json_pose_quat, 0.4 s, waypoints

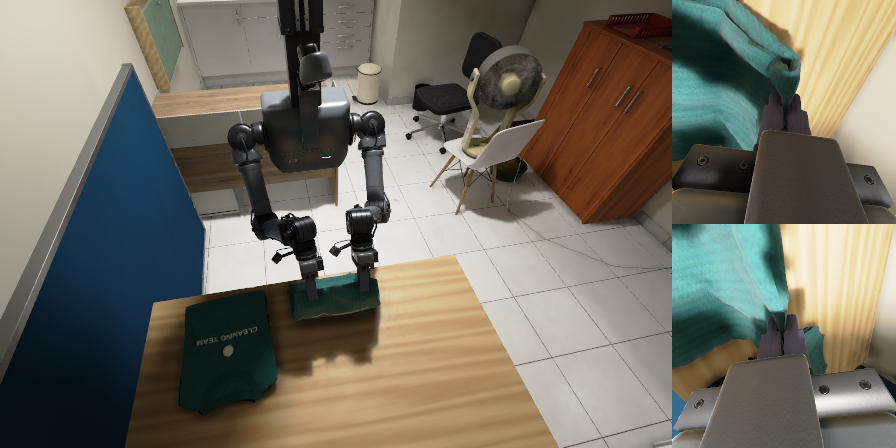R 639 -79 959, 55 3 -83, 83 1 56, 7. L 637 81 958, 55 -4 -83, 84 1 55, 8. Base. Camera 1137 -112 1838, -65 13 -75, 19 98 1
{"right": {"position": [0.639, -0.079, 0.959], "rotation": [0.196, 0.672, 0.682, 0.214], "gripper": 0.007}, "left": {"position": [0.637, 0.081, 0.958], "rotation": [0.216, 0.679, 0.676, 0.190], "gripper": 0.008}, "base": [0.000, 0.000, 0.000]}

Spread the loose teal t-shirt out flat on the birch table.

{"right": {"position": [0.659, -0.079, 0.930], "rotation": [0.174, 0.678, 0.686, 0.196], "gripper": 0.000}, "left": {"position": [0.658, 0.080, 0.929], "rotation": [0.226, 0.677, 0.673, 0.195], "gripper": 0.000}, "base": [-0.001, 0.000, 0.000]}
